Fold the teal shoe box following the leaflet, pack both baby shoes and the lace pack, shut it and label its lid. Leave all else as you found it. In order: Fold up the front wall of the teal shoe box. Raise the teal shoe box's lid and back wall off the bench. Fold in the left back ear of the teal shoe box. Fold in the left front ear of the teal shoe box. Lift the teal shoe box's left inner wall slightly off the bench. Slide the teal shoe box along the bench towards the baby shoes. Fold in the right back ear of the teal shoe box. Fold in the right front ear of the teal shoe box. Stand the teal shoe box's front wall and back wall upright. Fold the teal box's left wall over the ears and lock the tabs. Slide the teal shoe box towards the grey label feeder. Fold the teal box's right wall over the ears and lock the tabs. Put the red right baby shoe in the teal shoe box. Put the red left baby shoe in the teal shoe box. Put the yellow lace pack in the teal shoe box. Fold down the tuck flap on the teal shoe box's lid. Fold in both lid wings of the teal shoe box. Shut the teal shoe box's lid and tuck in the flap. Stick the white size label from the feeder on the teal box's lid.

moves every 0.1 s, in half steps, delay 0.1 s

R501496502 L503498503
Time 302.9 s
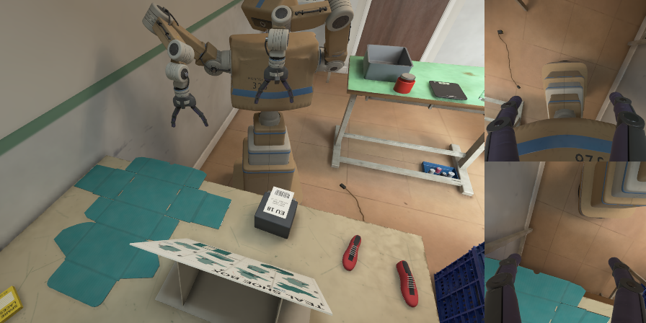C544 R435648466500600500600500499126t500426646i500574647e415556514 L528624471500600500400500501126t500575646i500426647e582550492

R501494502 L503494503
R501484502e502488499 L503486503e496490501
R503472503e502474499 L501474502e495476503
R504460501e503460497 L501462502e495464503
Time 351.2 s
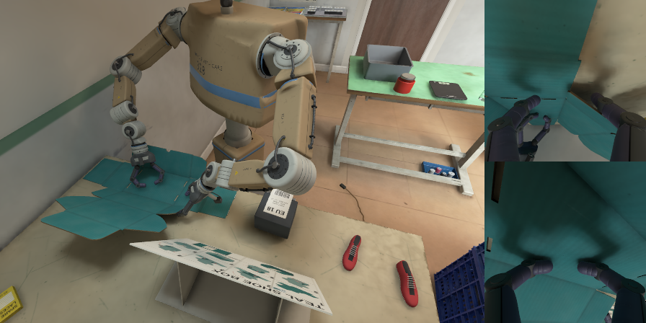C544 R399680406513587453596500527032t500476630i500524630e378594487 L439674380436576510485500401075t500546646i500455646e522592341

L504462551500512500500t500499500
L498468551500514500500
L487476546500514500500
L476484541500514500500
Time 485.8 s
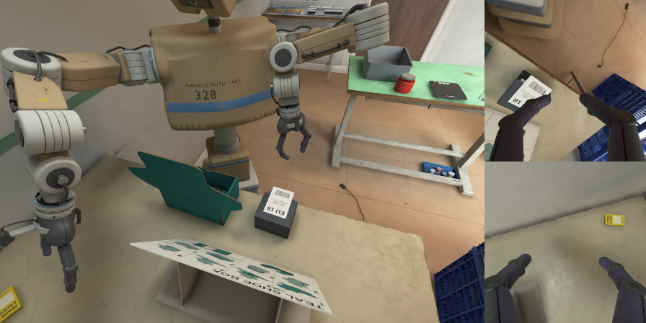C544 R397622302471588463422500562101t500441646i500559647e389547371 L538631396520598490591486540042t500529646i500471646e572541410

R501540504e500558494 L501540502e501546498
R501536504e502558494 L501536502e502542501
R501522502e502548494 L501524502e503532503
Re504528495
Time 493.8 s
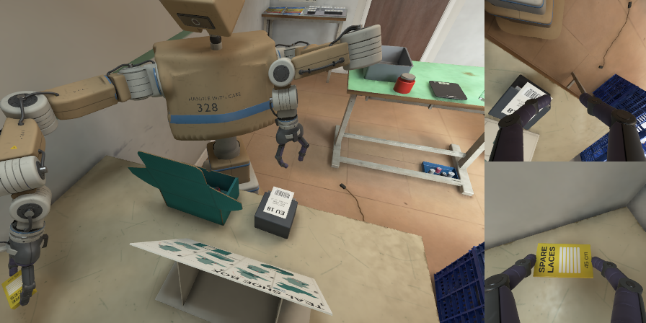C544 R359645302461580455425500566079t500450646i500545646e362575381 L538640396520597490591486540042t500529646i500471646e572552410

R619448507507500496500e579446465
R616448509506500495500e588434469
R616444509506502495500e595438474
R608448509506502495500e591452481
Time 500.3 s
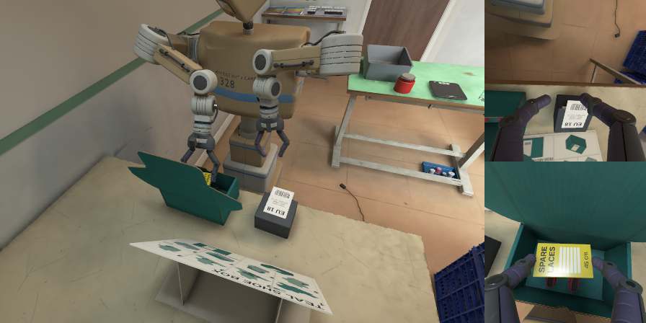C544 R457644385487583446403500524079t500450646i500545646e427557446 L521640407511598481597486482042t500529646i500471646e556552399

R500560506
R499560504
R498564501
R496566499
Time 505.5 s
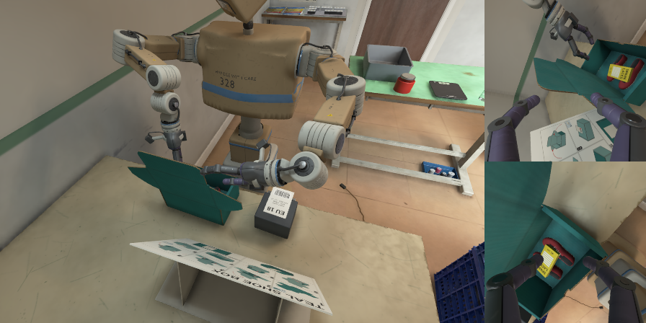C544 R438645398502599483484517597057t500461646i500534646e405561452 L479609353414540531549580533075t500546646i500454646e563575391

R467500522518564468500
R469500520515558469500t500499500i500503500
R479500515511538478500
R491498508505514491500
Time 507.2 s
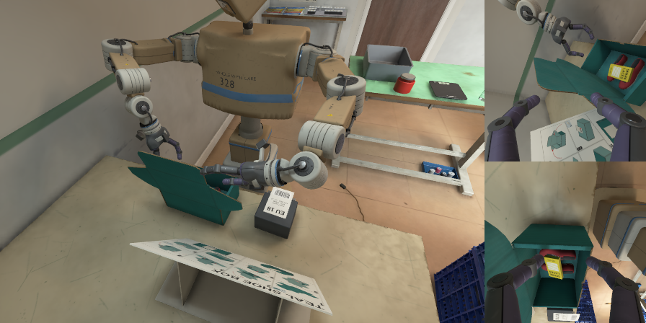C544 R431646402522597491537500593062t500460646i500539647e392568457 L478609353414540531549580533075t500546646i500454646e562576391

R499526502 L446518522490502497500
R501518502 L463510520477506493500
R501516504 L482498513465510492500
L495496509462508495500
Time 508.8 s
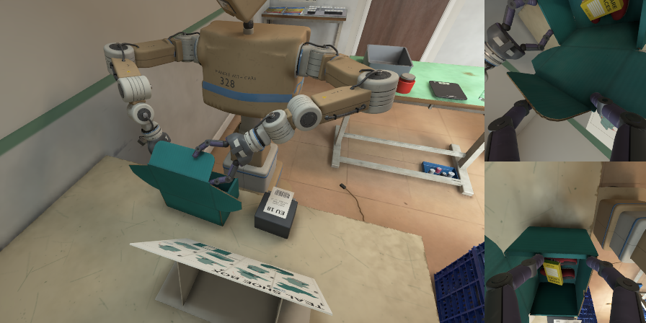C544 R431651402523597491537500593062t500460646i500539646e393571456 L469616368414548485546562436074t500546646i500455647e583573393

L500520523462512458500i500499500e453446503
Ri500500502 L499518516471506448500t500503500e425432507
L498520514477500443500t500503500i500499500e401422517
L498518508483490445500i500499500
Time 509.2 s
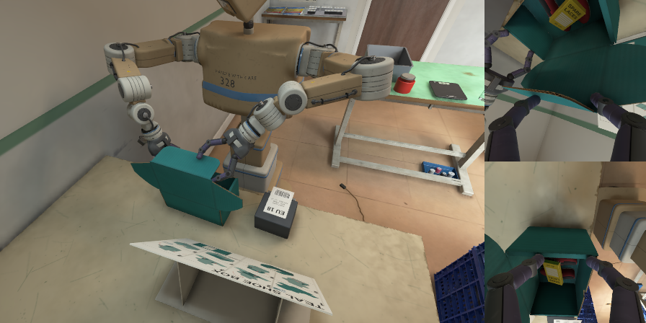C544 R431651402523597491537500593062t500460646i500539646e393572456 L469621372426563476551529419074t500546645i500455647e575563394

Ri500500502 L499518504483480449500t500503500
L499516504477472466500
L499516504472470481500
R501518504 L499510502479480494500t500499500
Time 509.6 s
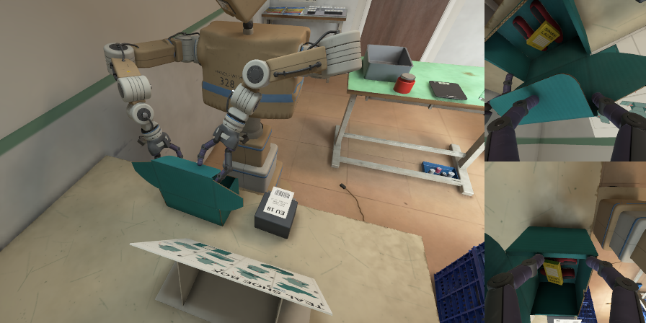C544 R431651402523597491537499593062t500460646i500539647e393572456 L470625373453578459565499424079t500548646i500453647e554551399

hold
Lt500498500i500501500
Li500502500
Rt500506500i500494501 L504496501t500495500i500506500
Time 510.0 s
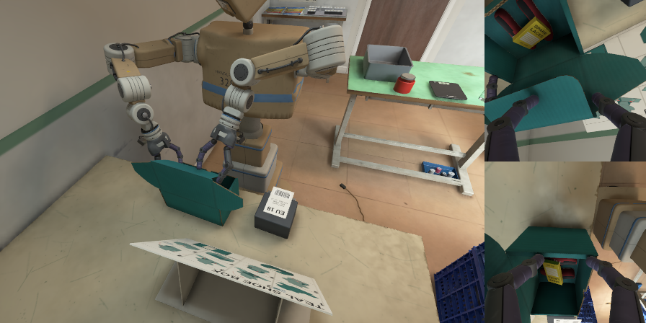C544 R431651402523597491537499593062t500460646i500539647e393572456 L470626373458575448571491430078t500548646i500452647e547550402

Rt500512500i500488500 L510474501t500489500i500512500
R501512504 L521450500i500512500
R500488506t500512500 L527436500t500488500i500512500
R498458506t500506500i500488500 L527436500501502498500t500489500i500512500
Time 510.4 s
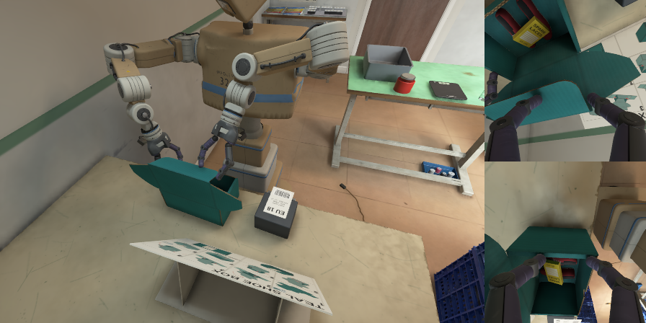C544 R430651402523597491537500593056t500465647i500538647e393572456 L472621373459575448571491430062t500539646i500460646e550547403

R485422502496500507500t500505500e507438512 L531444494503512488500t500490500i500512500
R468402503494502515500t500507498i500492498e510412522 L537456488508526479500t500497499i500506499
R455398504492502521500t500518495i500479493e514406529 L542474477516540467500t500488497i500520495
R450402500490502520500t500501500i500499500e521412529 L546486470521552458500t500478493i500532488
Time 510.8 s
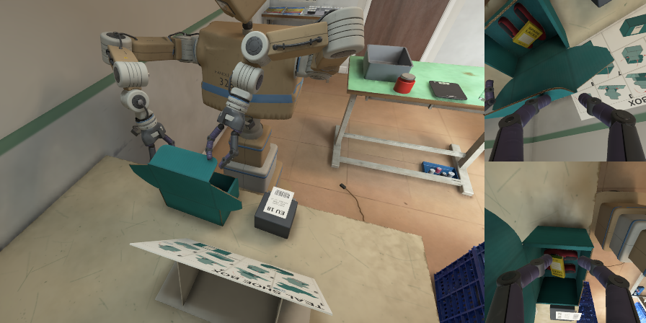C544 R427638402518598489537504593035t500474646i500525647e393561459 L478610371460579454564488424039t500527646i500472646e558542404

R444416484491504510500e516440523 L546492465522558454500t500499501i500500501
R440434464490504497500t500491502i500511503e509472511 L543494467521560456500i500490504
R434460441489504480500 L537500465518560466500
R434478427486504469500 L530508461512562479500
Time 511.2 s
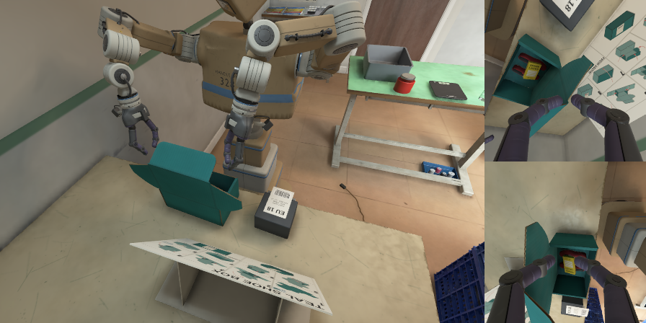C544 R415621399511598482539512591030t500476646i500523646e395548465 L487609364474594480527487405020t500520645i500484644e554540406

R449504439487504473500 L519528449505564504500
R469516462490502483500 L512546443499564525500
R490514485 L512554451498550529500
R501504496 L509552469498534522500
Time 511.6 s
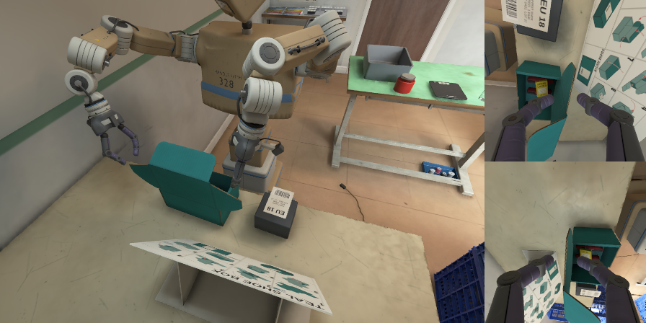C544 R404621386528593475543512589034t500475646i500525646e395554461 L491614355470595497482491402033t500525646i500476647e550546403

L503532488499516512500
L501512498
hold
hold
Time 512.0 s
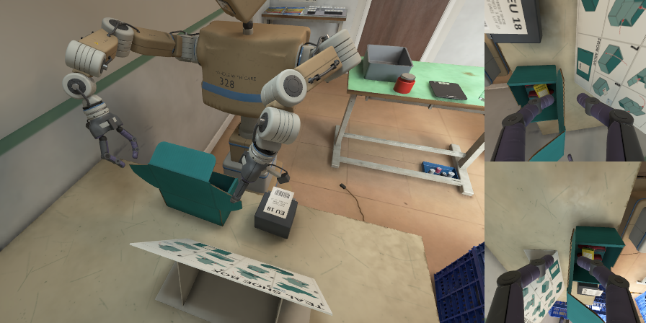C544 R404621385529592474543512589034t500475646i500525646e395555460 L492621350461592502468488406033t500525646i500475647e554552399

hold
hold
R505498504
L503498503
hold
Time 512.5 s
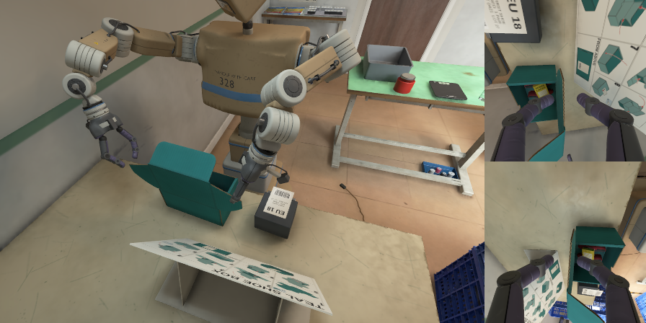C544 R404622385528592474543512589034t500475646i500525646e395555460 L491622350461592501469488406033t500525646i500475647e554552399

hold
L501498502
hold
R502508507498502499500t500504500i500496500 L501508504499502502500t500495500i500505500
R502526513496504501500 L498524506498504501500
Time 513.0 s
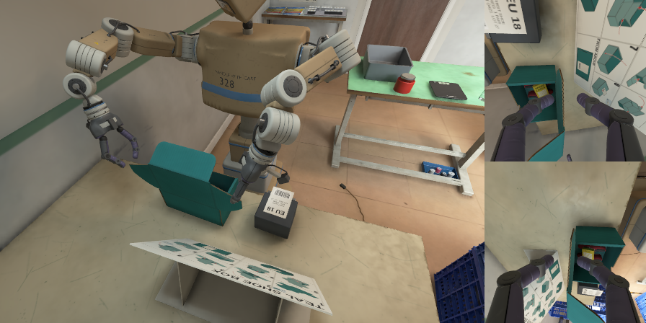C544 R405621385528592474543512589034t500475646i500525646e395555460 L491622350461592501469488406033t500525646i500475647e554552399

R502536515t500504500i500496500 L498536506496502501500i500505500
R502538513t500504500i500496500 L498540506t500495500i500505500
R502532507t500504500i500496500 L503534505t500496500i500505500
R503526505t500504500i500496500 L503526503t500496500i500505500
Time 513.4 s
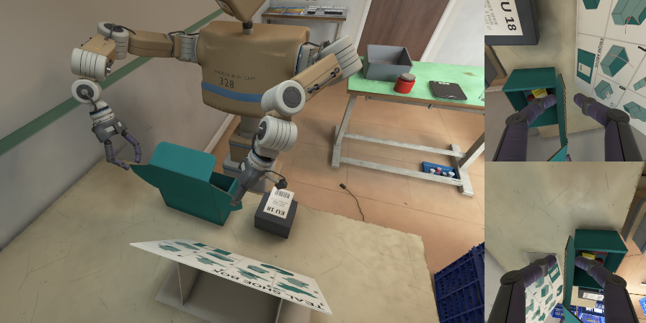C544 R405628387528592472545514588025t500479646i500521646e389559463 L491628350460592500467486406023t500520646i500481647e555555397

R503514505t500504500i500496500 L503514503t500496500i500505500
R503506505t500504500i500496500 Lt500496500i500505500
Rt500504500i500496500 Lt500496500i500505500
Rt500504500i500496500 Lt500495500i500505500
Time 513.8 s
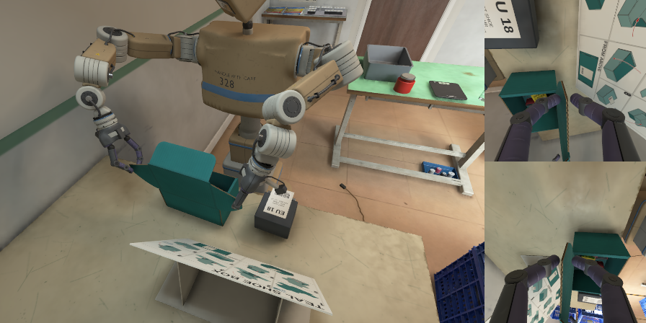C544 R405632387528592472545514588016t500484646i500517646e388561464 L491632350460592500468486406012t500515646i500486647e556557396

Rt500504500i500496500 Lt500496500i500505500
Rt500504500i500496500 Lt500495500i500505500
Rt500504500i500499500 Lt500495500i500506500
Rt500504500i500501500 Lt500498500i500501499
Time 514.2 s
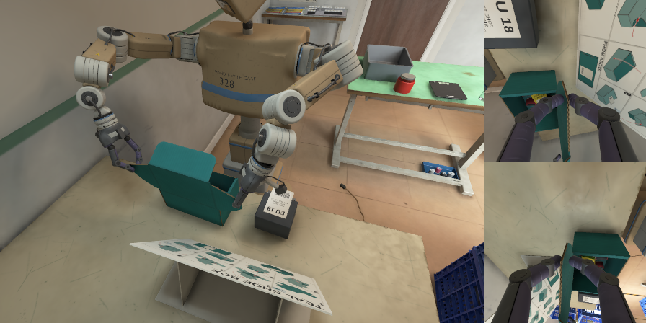C544 R405632387528592472545514588007t500489646i500512646e388561464 L491632350460592500468486406002t500510646i500491647e556557396

R504496507501514498500t500504500 L504498507502488501500t500496498i500508496
R508496515504538495500t500501500i500499500 L506498516508464500500t500492495i500515492
R514498525507558492500t500502499i500493498 L511498528512442501500t500488493i500520489
R521498535507566490500t500506496i500487495 L512498539512432501500i500519490
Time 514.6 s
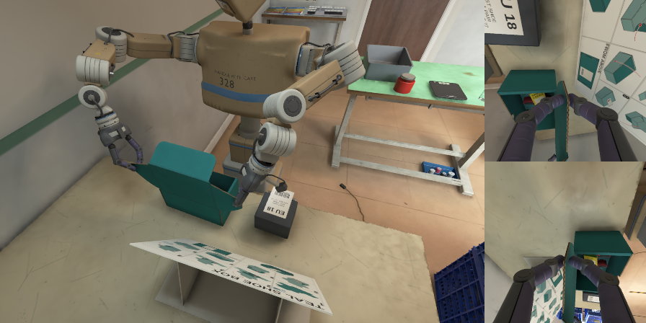C544 R405632388526592470555512583003t500493646i500513646e386561465 L491632351460592498477488403000t500508646i500493646e558557396

R528498539508566488500t500511494i500482492 L511498547514432502500i500518491
R534498541508564486500 L507498554516434503500
R539498536506560485500t500512494 L500500556515438506500
R546500534504558487500 L491502558512440508500
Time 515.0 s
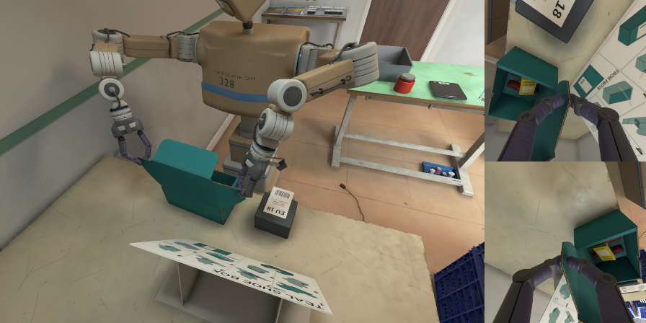C544 R410632395518592464587503550000t500493645i500508645e380564471 L493632359462592488525497403000t500509645i500494646e567557395

R556502531500558485500 L485502560509440511500
R560502524496556486500 L476504560507444512500
R561504513491556487500 L467504555504444516500
R565502506489560488500e538482461 L461504549499440516500e447496503
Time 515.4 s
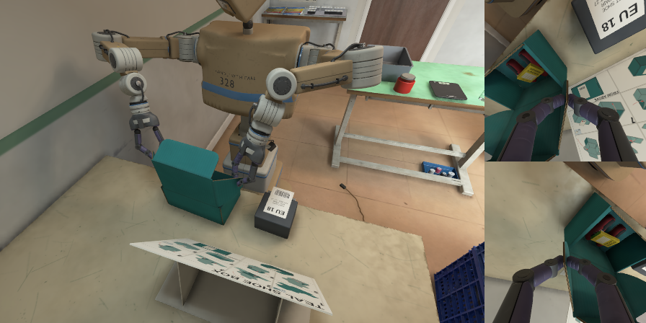C544 R419633401510590458599494512000t500494645i500508645e379566472 L491632371463590478561506421000t500508645i500494646e569558395

R563502499488560490500e563458449 L457504542497438516500e424490509
R560500493487560494500e586446440 L454500537494440513500
R551500488488558497500e605444439 L454500528495442511500
R544500486490558499500e616446446 L458500521495444509500
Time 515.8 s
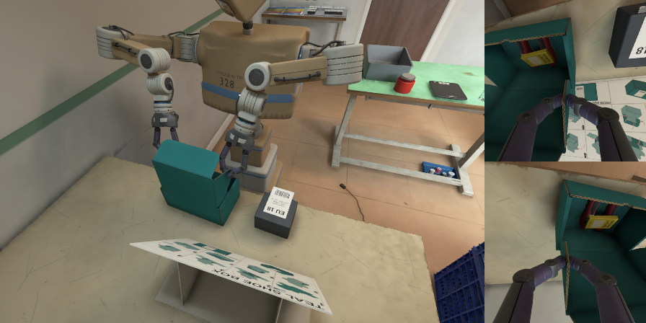C544 R431633400496586449595487472000t500494644i500508645e391559462 L482633378467586461587513453000t500507644i500493646e555556397

R531506494485540500500e593458467 L476508518491460510500
R514518515477508502500e543478490 L502520521482492513500
R500530527469486506500t500509496i500484492e504504495 L519532520474514517500
R495538526464478508500e496534484 L521540514469522520500
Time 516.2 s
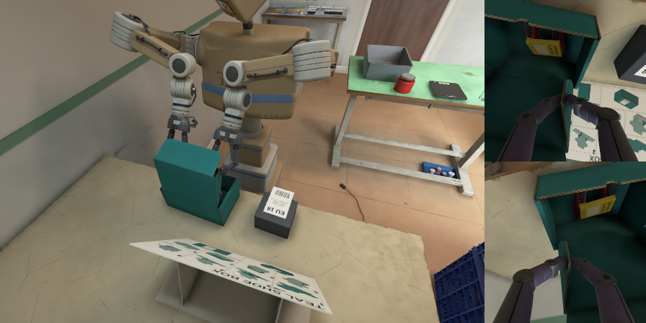C544 R437635399482580443585483450000t500494644i500509646e408550455 L477635382472580447595517475000t500507644i500493646e541557401

R492546512462476510500 L514546502465524519500
R489548495462474508500 L506550485467526520500
R486544485471476506500e428582504 L503544476473522515500
R484530485479484506500 L505530476480514511500
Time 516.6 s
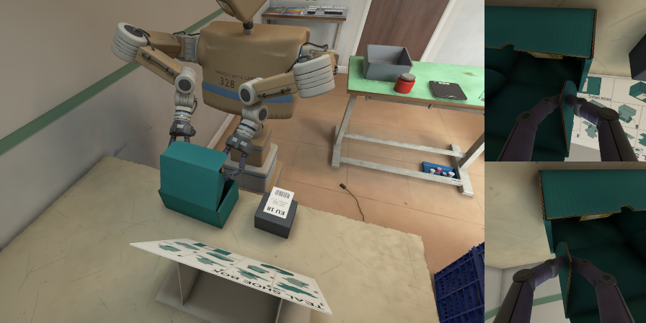C544 R435644401490562422593478470000t500494644i500509646e406560452 L479643382452562438586522455000t500507644i500493646e544567396

R488522490486488504500 L501518484486512506500
R492514491489490503500e434530541 L501514488490512505500e552512486
R497510489489488503500e446536536 L499512489490512505500e540502493
R494506486489488503500e453548532 L500508487490510507500t500491496i500519490e519496499
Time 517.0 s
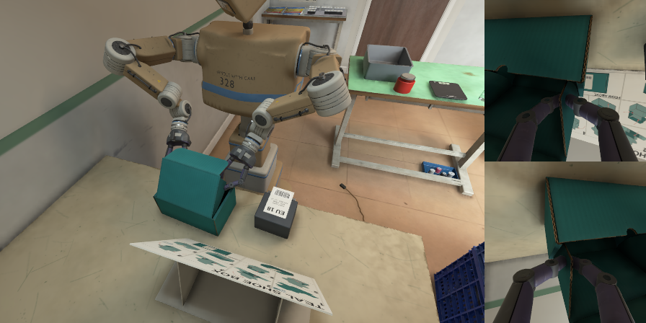C544 R432649398495553415596478481000t500495644i500509646e391570458 L479649378443552436581521445000t500507644i500493646e554574392

R489498486491492504500e471536521 L499500489492508506500e508492502
R490494491493496502500e489518509 Le502494501
hold
Ri500482491
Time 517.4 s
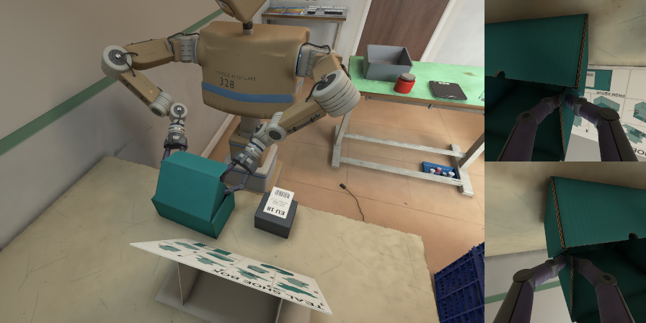C544 R431650396498548412597480486000t500495644i500509646e385576462 L479650375439547436578520440000t500507644i500493646e558574392

hold
hold
L501496504t500493498i500514493
L504494509t500498499i500504498e513508498
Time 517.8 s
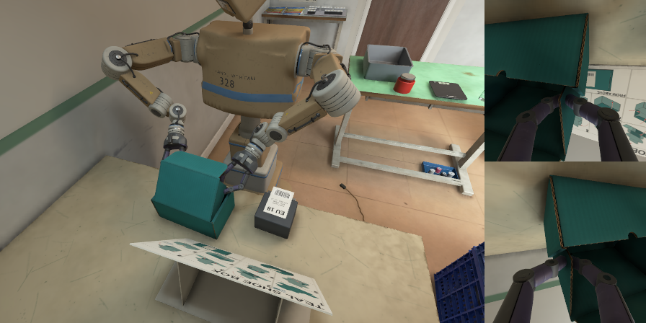C544 R431650396498547412597479487000t500495644i500509646e385577462 L479650375438547437577521440000t500507644i500493646e557573392

L510488524t500501500i500499500e524520495
L517480536t500503500i500497500e530518496
L519474541500500500500t500505500i500494500e530520496
L525474536502500499500t500520500i500480499e541530495
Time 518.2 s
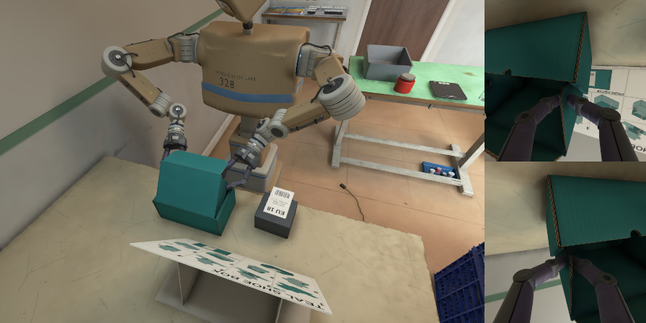C544 R431650396498547412597479487000t500495644i500509646e385577462 L481648380438547437577521440003t500510645i500491647e561576391

L544478513509500496500t500529500i500476500e567520499
L568478489517500492500t500529499e590486505
L585474466523502486500t500511500
Rt500508497i500482490 L584460456525508478500t500499501
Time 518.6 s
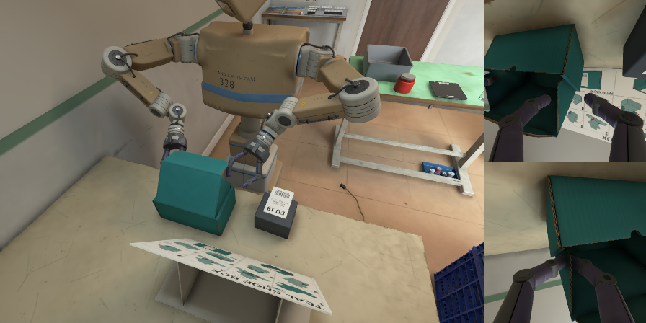C544 R431650396499547412597479487000t500495644i500509646e385577462 L491644382440554441578523441054t500539645i500469647e574578391

L548436464514526467500
L504414478501546454500t500496501
L472408488492560450500e472402523
L457418492493566454500e451418519
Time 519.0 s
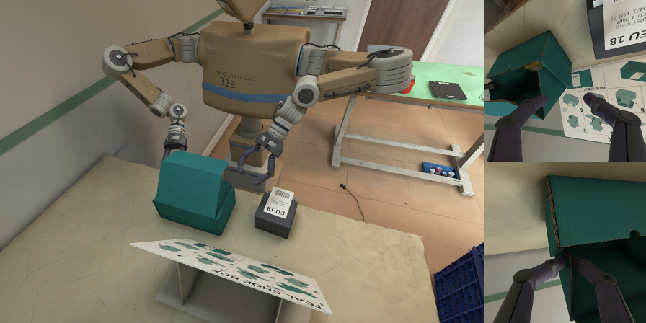C544 R431650396498547412597479487000t500495645i500509646e385577462 L499631375445572458567508426052t500535646i500466647e589562397

L438440499500570465500
L424464503506574471500
L413478504512576474500
L412480503511576476500
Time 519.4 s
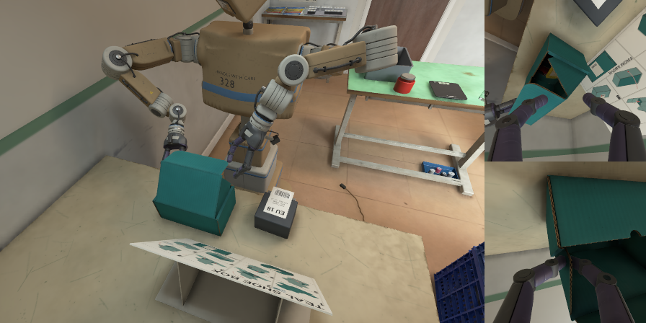C544 R431650396498547412597479487000t500495645i500509646e385577462 L486621375450585485524497403051t500534646i500466647e576550399

L415480505511572478500
R501498502 L426484505508564479500
L431500507506554485500
L436528513505542489500
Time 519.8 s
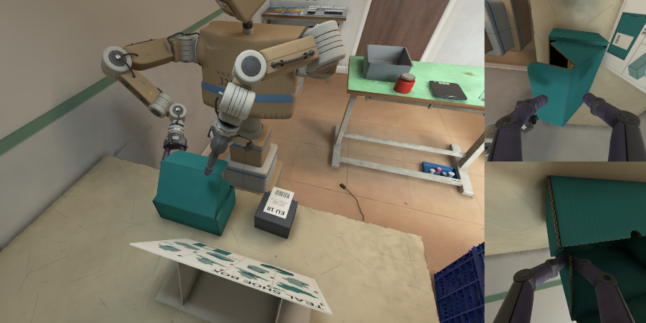C544 R431650396498547412597479487000t500495645i500509646e385577462 L470619376465593513475504403051t500534646i500466647e546548403

L452542515502526492500
L475536514501512498500
L493522508
L501516504
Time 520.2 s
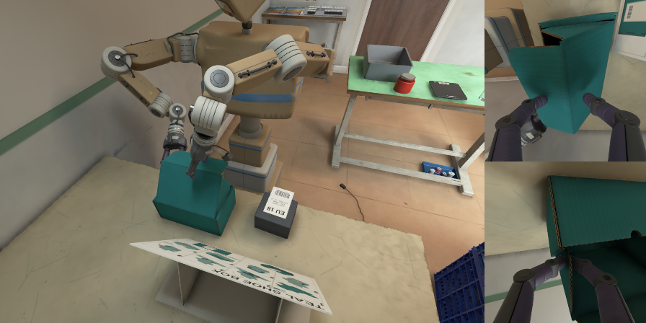C544 R430650396498547412597479487000t500495645i500509646e385577462 L461626379472594521460508409051t500534646i500466647e526558410

L501508504
hold
L503500503
hold
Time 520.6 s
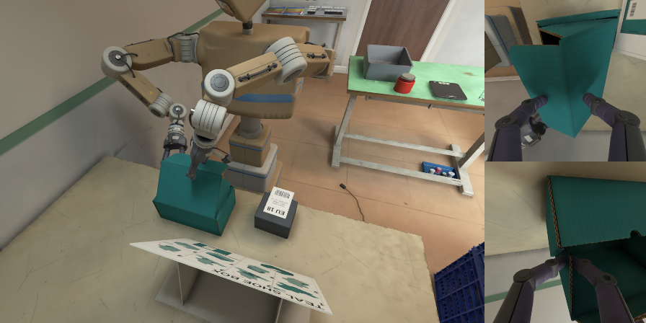C544 R431650396498547412597479487000t500494645i500509646e385577462 L460628379471594520460508409052t500534646i500466647e525559409

hold
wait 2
L508498502
hold
L506498502
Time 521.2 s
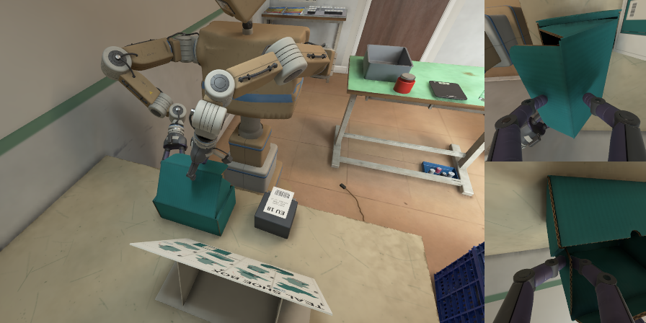C544 R431650396498547412597479487000t500495645i500509646e385577462 L461628379471594520460508409052t500534646i500466647e526559409

hold
hold
R503498505t500505498i500485493 L507500510498492499500
R505494510t500502499i500495498e491512510 L510500515498486501500
R510488524t500499500i500501500e483518514 L509498513498488501500i500501500
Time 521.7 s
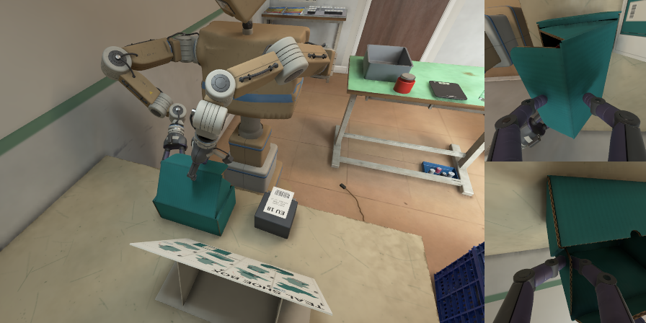C544 R431650396498547412597479487000t500494645i500509646e385577462 L461628379471594520462507408052t500534646i500466647e527558408

R515482536t500497500i500503500e483522514
R514480537t500495500i500505500e494516507
R517480534498498499500t500484500i500515500e502536499 L503498503
R514482529t500484500i500511500e502550499 L505500504498500499500
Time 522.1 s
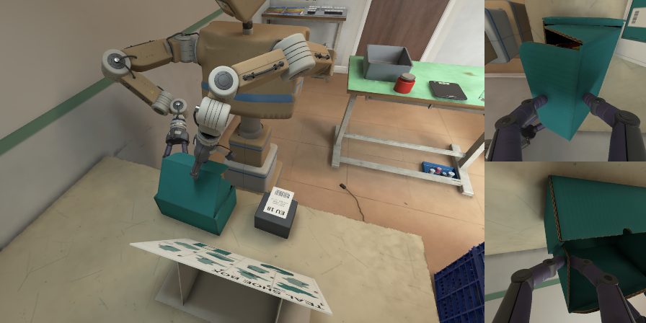C544 R433647401499548412597479487004t500491645i500511646e382580464 L462628380470594517467506406052t500534646i500466647e530556407

R502488521502498499500t500489501e490498514 L505504506493500502500e513494498
R485492516504500499500e480440525 L506508508488500505500e524486488
R475492514505502497500e486418527 L506506508484500506500e528486483
R471500521509502498500e488434528 L506512508484500506500
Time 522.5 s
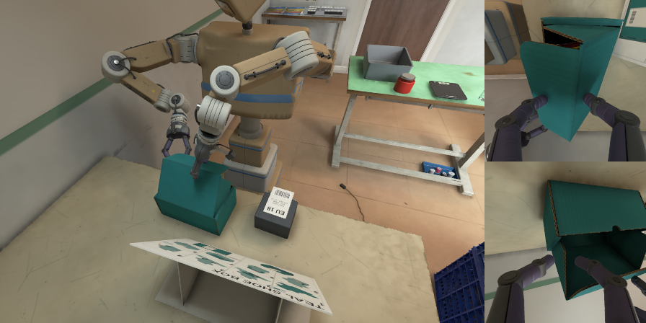C544 R433644405500549413597478488029t500476646i500522646e381579466 L462629381468594513467502406052t500535646i500466647e533554406

R473498521509502498500i500501501e488450526 L504508507484500506500
R465494521511500497500e487450536 L504512507479500506500
R433486524521500494500e472428573 L505524510466500511500
R415482527528500491500e465432598 L504532509460500515500
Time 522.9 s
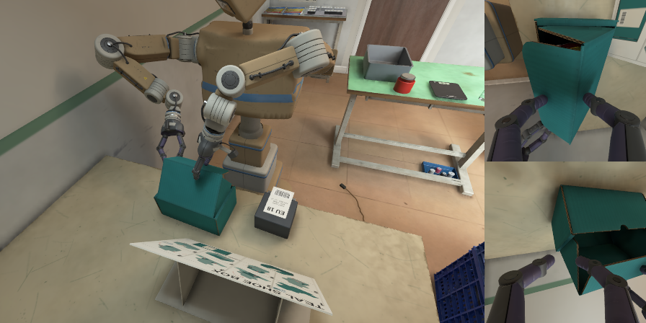C544 R427644408500553415596477486030t500476646i500523647e378568473 L462632382465594501467489406052t500535646i500466647e539553404

R438486521521502494500e477458572 L501536502469500512500
Re495484524 L498534493486500506500
R498498499 L496532484
R502498499501500502500 L498530485
